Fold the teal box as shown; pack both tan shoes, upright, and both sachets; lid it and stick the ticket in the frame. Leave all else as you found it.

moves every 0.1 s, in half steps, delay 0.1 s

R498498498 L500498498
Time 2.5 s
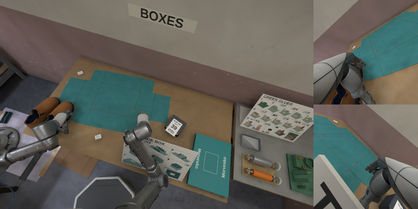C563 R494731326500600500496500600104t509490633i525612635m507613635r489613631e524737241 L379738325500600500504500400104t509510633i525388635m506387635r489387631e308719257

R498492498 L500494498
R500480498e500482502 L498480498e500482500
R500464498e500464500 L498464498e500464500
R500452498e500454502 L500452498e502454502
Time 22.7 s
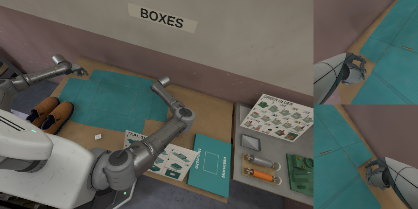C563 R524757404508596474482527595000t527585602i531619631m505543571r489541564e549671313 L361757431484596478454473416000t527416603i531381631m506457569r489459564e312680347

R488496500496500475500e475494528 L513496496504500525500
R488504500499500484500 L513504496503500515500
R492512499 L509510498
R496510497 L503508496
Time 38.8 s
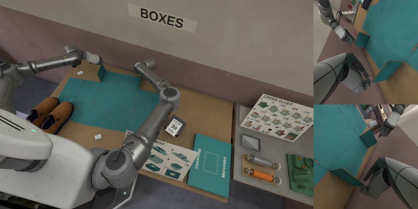C563 R489736437522590537406510532009t516533634i517568635m507547580r489544571e530659334 L404730449500582557401490514003t516464633i518436634m507453580r489457570e323666361

R501534494 L502564498
L503560496
L501536494
hold
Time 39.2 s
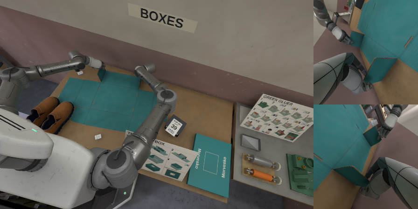C563 R489744437522590537406510532010t515532634i517569636m507547580r489544571e527664333 L404743450501582558402490516011t515469635i516431635m507453580r489457571e327673360

hold
hold
Rt500501500i500498500 Lt501497500i500502500
Rt501505500i501495500 Lt501494500i500505500
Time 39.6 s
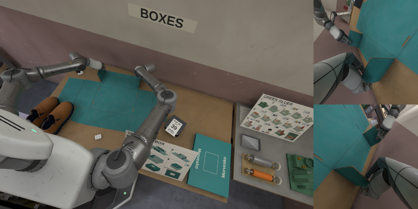C563 R489744437523590537406510532010t515532634i517569636m507547580r489544571e527664333 L404744449501581558402490515011t515469635i516431635m507453580r489457571e328674360

Lt501494500
Ri501494500 Lt501494500i501505500
Rt500504500i500495500 Lt501495500i501505500
Ri500495500 Lt501495500i501505500
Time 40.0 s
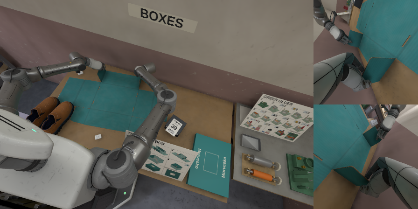C563 R489744437522590537406510532003t516536634i518563636m507547580r489544571e527664334 L404744450501581558402490515001t516462635i517436636m507453580r489457571e328674360

Rt500503500i500494500 Lt501495500i500505500
Rt501504500i501494500 Lt501495500i500505500
Li501505500
Rt500501500 Lt501491497i502509497m500500499r500500499
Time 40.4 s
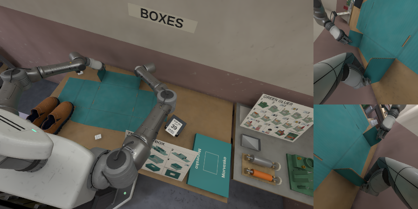C563 R489744437522590537406510532000t517540635i518557636m507547580r489544571e527664334 L404744449501581558402490515000t517457635i517441636m507453580r489457571e328674360

Rt501509497i502489496m500500498r500500499 Lt502482492i503518492m500500496r500500497
Rt502519492i503480491m500500496r500500497 Lt503474488i505525487
Rt503526489i505475488 Lt503475488i505524488m500500497r500500497
Rt503525489m500500497r500500497 Lt503474489i505525488m500500497r500500497
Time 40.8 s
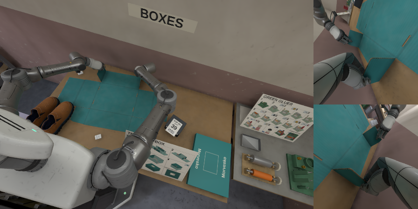C563 R489744437522590537406510532000t517541634i520555636m507547578r489544569e527664334 L404744450501581558402490515000t517456634i518442635m507453577r489456569e328674360

R501498496t503524490m500500497r500500497 Lt503475489m500500497r500500497
Rt503524490m500500497r500500497 Lt503475489m500500497r500500497
Rt503524490m500500497r500500497 Lt503475489m500500497r500499497
Rt503525490m500500497r500501497 L502496498t503475489m500500497r500499497
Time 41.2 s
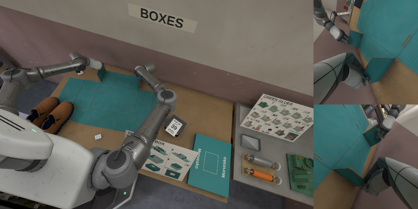C563 R489744437522590537406510532000t517541634i518555635m507547574r489544566e527664334 L404744450501581558402490515000t518456634i518442635m507453573r489456565e328674360

R505498497500502500500t503525490m500500497r500501497 L506496503500502502500t503475489m500500497r500499497
R507498497500504500500t503525490m500500497r500501497 L509496508500504502500t503475489m500500497r500499497
R511498498500506500500t503524489m500500497r500501497 L512498510500504500500t503475489m500499497e530494516
R513498496500506498500t503524489m500501497 L514498515500504500500t503475489r500499499
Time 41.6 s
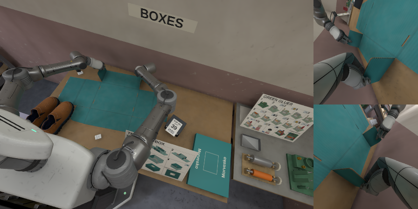C563 R490744437523590537406510534000t517541634i518555635m507547570r489545562e527665333 L406744451502582558402490517000t518456634i518442635m507453570r489455561e330674361

R513498496500506498500t503524489r500501499 L515496517500506500500t503475489r500499499
R511498496500506500500t503524490m500501499 L516496515502506500500t502475489
R509498496500504500500t503524490 L512496512502504502500t502475489m500500499
R507498495500504500500t503524490 L511496508500504502500t502475489
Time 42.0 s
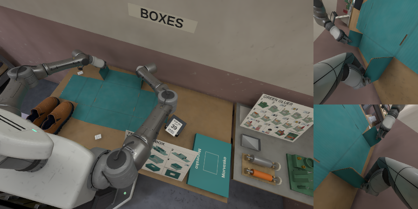C563 R493744437524590536408510538000t517541634i518555635m507548568r489546560e528664333 L409745455504582558403490521000t517456634i518442635m507452568r489454560e335673364

Rt503524490 L505496505500502500500t502475489
Rt503524490i505476489 Lt502475489
Rt503524490 Lt502475489
Rt503524490 Lt502475489
Rt503524490 Lt502481493i504519492
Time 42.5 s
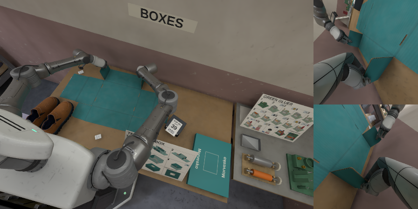C563 R493744437525590535408510539000t517541634i518555635m507548568r489546561e529664333 L410745456505582557403490523000t517456634i518442635m507451568r489454560e338673365

Rt503524490 Lt500493498i501507498
Rt503524490 Lt500501500i500499500
Rt503524490
Rt503524490 Li500499500
Rt503524490 Lt500500499
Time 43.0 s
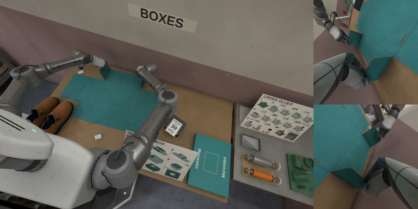C563 R493744437525590535408510539000t517541634i518555635m507548568r489546561e529664333 L410744456505582557403490523000t517458635i517440636m507451568r489454560e338673365

Rt503524490 L503496496t500502499i500497499
Rt503525490 Lt499507499i499493499m500501503r500501503
Rt503525490 Lt498512500i498488499m500501505r500502506
Rt503525490 Lt499509500i499492500m500501509r500502508
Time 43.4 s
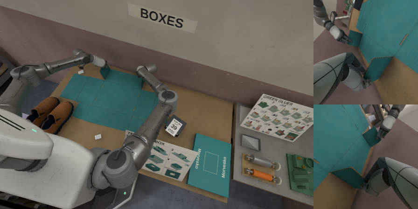C563 R493744437525590535408510539000t517541634i518555635m507548568r489546561e529664333 L410744456505582558403490523005t516464634i517434635m507452570r489455563e338673365

Rt503524489 Lr500502507
Rt503524489 Lm500499504r500501505
Rt503524489 Lm500500502r500500503
Rt503524490 Lt500500501m500500502
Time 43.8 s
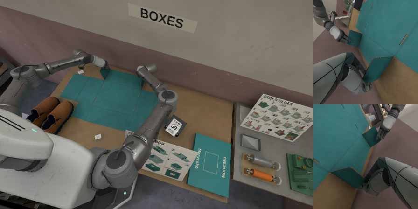C563 R493744437525590535408510539000t517541634i518555635m507548568r489546561e529664333 L410744456505582558403490523012t515469634i517429635m507452577r489457570e338673365

Rt503524490 Lm500500502r500500501
Rt503524490 Lm500500502
Rt503524490 Lm500500502
Rt503524490
Rt503525490 L501492496
Rt503525490 L500460498
Rt503525490 L499426496
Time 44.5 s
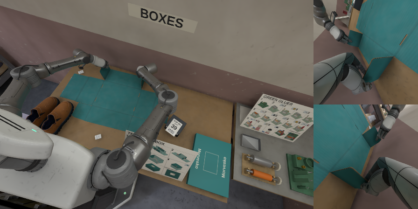C563 R493744437525590535408510539000t517541634i518555635m507548568r489546561e529664333 L410744456505582558403490523011t515469635i517430635m507453580r489457571e338673365

Rt503525489 L499414482498498502500
Rt503525489 L500422465493498503500e471452503
Rt503525489 L499450437485494505500
Rt503524489 L498478410477490506500
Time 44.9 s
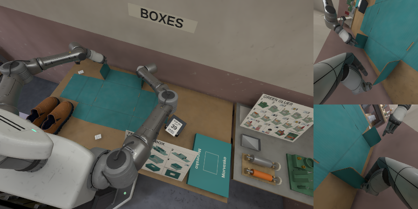C563 R493744437525590535408510539000t517541634i518555635m507548568r489546561e529664333 L410728453503583556403489522011t515469635i517430635m507453580r489457571e331663365

Rt503524489 L496492398474488507500
Rt503524489 L497498396474488507500
Rt503524490 L499500394474490507500
R501498496t503524490 L499500396474490509500e483488493
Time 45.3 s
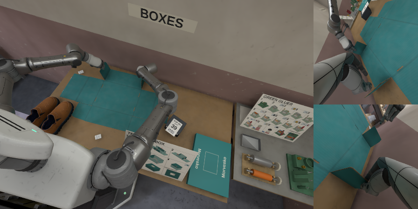C563 R493744437525590535408510539000t517541634i518555635m507548568r489546561e529664333 L409725429494592539402487515011t515469635i517430635m507453580r489457571e320658361

Rt503524490 L497500396474488509500e483484493
Rt503525490 L497500396474488507500
Rt503525490 L497498396472490507500
Rt503525490 L497500396472490509500
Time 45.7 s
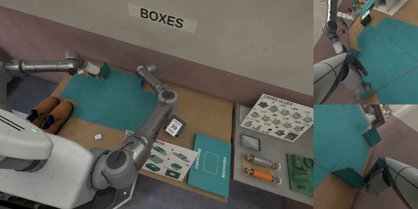C563 R493744437525590535408510539000t517541634i518555635m507548568r489546561e529664333 L408725405486597521402484509011t515469635i517430635m507453580r489457571e314655358

Rt503525489 L499500396474488509500
Rt503525489 L497500404474490507500
Rt504525489 L497500438483494505500
Rt504525489
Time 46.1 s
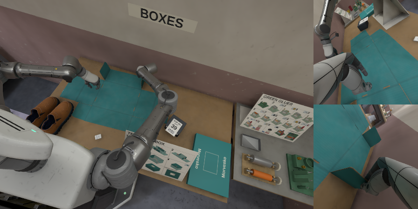C563 R493744437525590535408510539000t517541634i518555635m507548568r489546561e529664333 L407725386480598504402480505011t515469635i517430635m507453580r489457571e312655356

Rt504524489
Rt504524489 L502500498
Rt504524489
Rt503524490
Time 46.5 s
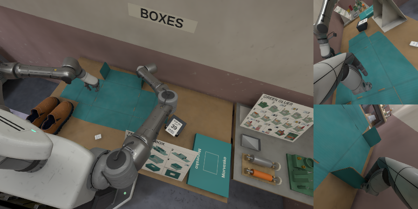C563 R493744437525590535408510539000t517541634i518555635m507548568r489546561e529664333 L407725383479598501402479505011t515469635i517430635m507453580r489457571e312655356

Rt503524490
Rt504525490 L503500496
Rt504525490
Rt504525489
Rt504525489 L500498498
Rt504525489
Rt504525489 Lt501497500i500497501m500500502
Rt504525489 Lt502487499i499477501m499500515r500501507
Rt504525489 Lt508459490i500445492m497469549r498491536
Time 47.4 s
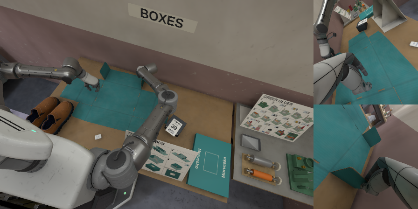C563 R493744437525590535408510539000t517542634i518555635m507548568r489546561e529664333 L407725383479598501402479505011t515468635i517429635m507453580r489457571e312655357

Rt504525489 Lt513438474i508431478m495412548r495447558
Rt504525489 Lt513441468i512441470m496390517r492399536
Rt504525489 Lt508465476i509471480m501415486r493400501
Rt504525489 Lt503487489i506489491r498439479
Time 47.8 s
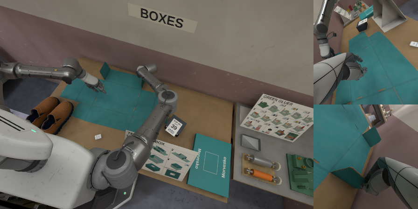C563 R493744437525590535408510539000t517542634i518555635m507548568r489546561e529664333 L407725383479598501402479505032t528405610i525353613m502359629r482385631e312655357

Rt504525489 Li503500500m502493494
Rt504525489 Lt499502501i503508507m501527516r501507505
Rt504525489 Lt499507501i503518514m500586513r503558520
Rt504525489 Lt498512499i503523516m501611471r507603492
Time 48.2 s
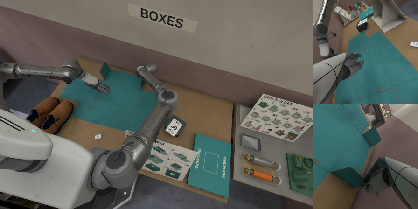C563 R493744437525590535408510539000t517542634i518555635m507548568r489546561e529664333 L407725383479598501402479505034t530399605i529351611m505346620r482350612e312655357

Rt504525489i505477489 Lt498514498i501524515m501584441r507596449
Rt504525489 Lt499509498m501534445r506553438
Rt504525489 Lt499506499
Rt504525489 Lt500502498i500503501m500500493
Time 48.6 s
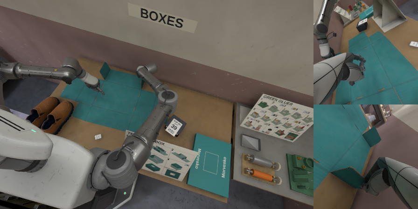C563 R493744437525590535408510539000t517542634i518555635m507548568r489546561e529664333 L407725383479598501402479505000t528412602i531378630m506457580r490460579e312655357

Rt504525489 Lt500501498r500499494
Rt504525489 L510506479t500501500r500499495
Rt504525489 L527520444t500501502m500500497r500499496
Rt504525489 L539528420
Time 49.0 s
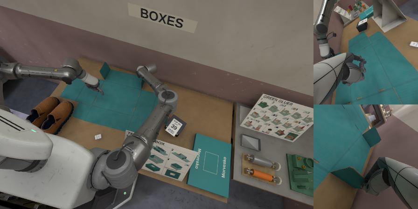C563 R493744437525590535408510539000t517542634i518555635m507548568r489546561e529664333 L408726382479598501402479505000t528414600i531382631m505457575r489460565e312656357

Rt504525489 L543532412
Rt504525489 L542532414m501500497
Rt504525489 L542534416
Rt504525489 L536548425
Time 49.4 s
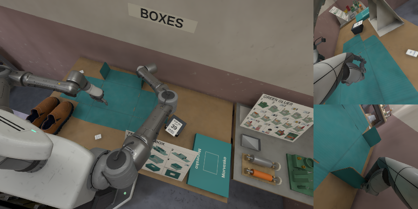C563 R493744437525590535408510539000t517542634i518555635m507548568r489546561e529664333 L417733364479598501402479505000t527414602i531382631m505457574r489459563e317666357

Rt504525489 L527566442
Rt504525489 L515580464m500500497
Rt504525489 L507588485e512552480
Rt504525489 L501576494
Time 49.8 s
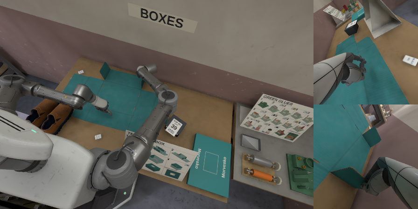C563 R493744437525590535408510539000t517542634i518555635m507548568r489546561e529664333 L423747352478598501402478505000t527414602i531381631m506457573r489459563e322681354

Rt504525489 L498550498
Rt504525489 L498532498m500500497
Rt504525489 L500526500
Rt504525489 L500520500
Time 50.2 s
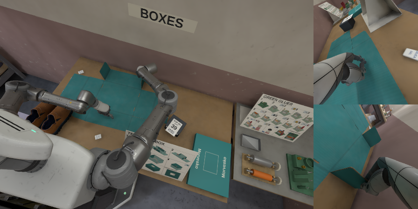C563 R493744437525590535408510539000t517542634i518555635m507548568r489546561e528664333 L423760351479598501402479505000t527414602i531382631m505456571r489459563e323688350

Rt504525489 L496518499
Rt504525489
Rt504525489
Rt504525489
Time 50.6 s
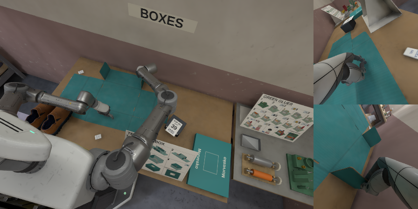C563 R493744437525590535408510539000t517542634i518555635m507548568r489546561e528664333 L423761351483598501402483505000t527414602i531383631m505456570r489459563e322689349

R500478490t504525489
R496440477t504525489e534456492 Li499498500
R494412466t504525489
R493406458t504525489
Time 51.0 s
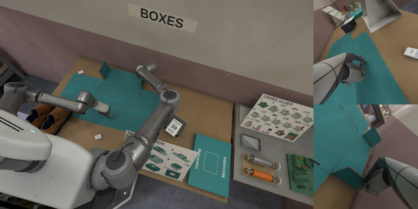C563 R493738435525590535408510539000t517542634i518555635m507548568r489546561e532660332 L423761351483599500402483506000t527414602i532383631m505456570r489459563e322689349

R493410452t504525489 Li499496499
R489412449t504525489 Li499496499
R488418445t504525489
R487420439t504525489 Li499496498
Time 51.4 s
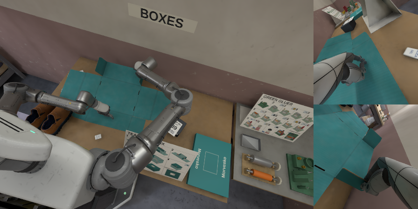C563 R491719425525590536408510539000t517542634i518555636m507548568r489546561e544648325 L423761351483599500402483506000t527414602i531383632m505456570r489459563e322689349

R486424432t504525489 Li499495498
R484430430t504525489e532454469
R485434426t504525489e526454470 Li498496499
R484442422t504525489e524462470
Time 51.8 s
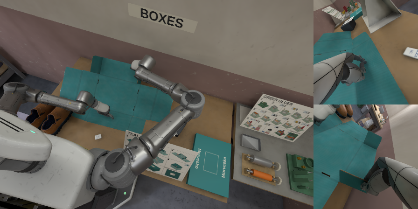C563 R487702411525590536408510539000t517542634i518555635m507548568r489546561e553639318 L423761351483599500402483506000t527414602i531382631m505456570r489459563e322688349

R482448419t504525489e527468464 Li498495498
R483452418t504525489e523468466
R481458415t504525489
R479462413t504525489
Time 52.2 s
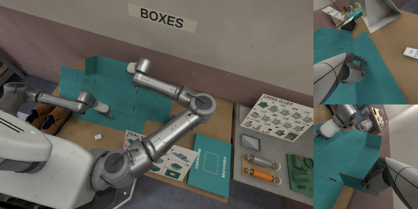C563 R484690394525590537408510539000t517542634i518555635m507548568r489546561e559631309 L423761351483599500402483506000t527414602i531381631m505456570r489459563e322689349

R480470409t504525489 Li499497499
R480478409t504525489
R485486428t504525489
R494496466t504525489 Li499498499
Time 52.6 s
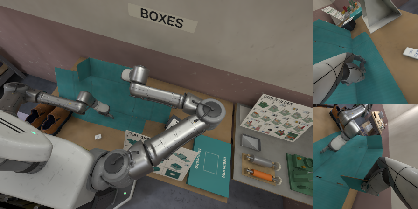C563 R479683374525590537408509539000t517542634i518555635m507548568r489546561e564627301 L423761351483599500402483506000t527414602i531381631m505456570r489459563e322689349

R505508515t504525489
R515520562t504525489
R521530587t504525489 Li499498500
R522536591t504525489e474516544 Li499499500
